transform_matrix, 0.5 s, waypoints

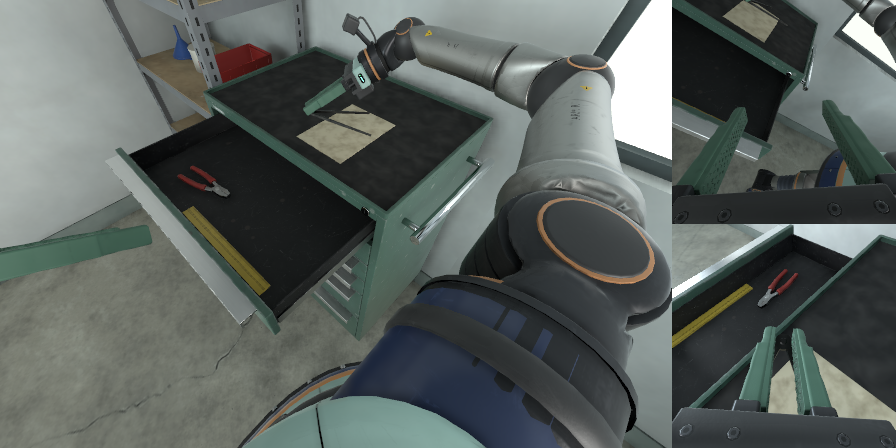R 534 -435 205, 58 60 -55, 64 -75 -15, 17. L 353 -22 310, -1 -89 -47, -81 -27 53, 80. Camera 92 -54 535, 43 -44 -79, -72 -69 0
right matrix: 0.507 0.642 0.575 0.534 0.268 -0.752 0.602 -0.435 0.819 -0.151 -0.554 0.205; gripper: 0.017
left matrix: 0.590 -0.807 -0.007 0.353 -0.379 -0.270 -0.885 -0.022 0.713 0.525 -0.465 0.310; gripper: 0.080

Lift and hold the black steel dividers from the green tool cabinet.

right matrix: 0.558 0.621 0.551 0.456 -0.240 -0.515 0.823 -0.260 0.794 -0.591 -0.138 0.276; gripper: 0.000
left matrix: 0.671 -0.687 -0.280 0.390 -0.210 0.186 -0.960 -0.123 0.711 0.703 -0.020 0.272
